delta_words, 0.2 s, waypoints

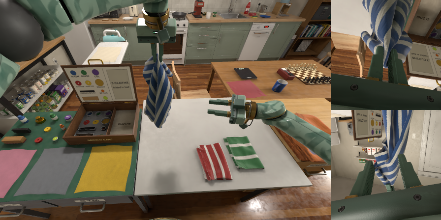R 191 390 398, -92 18 34, -30 20 -93, 40. L -27 213 466, -2 96 27, -100 -1 -1, 10. Base. Head 0 46. Camera 1521, 0 72 70, 100 0 0

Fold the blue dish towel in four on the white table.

R left 24 down 18 away 1 tipnear 4 cw 3 tipleft 6 L near 1 tipaway 0 close 4 B500500500
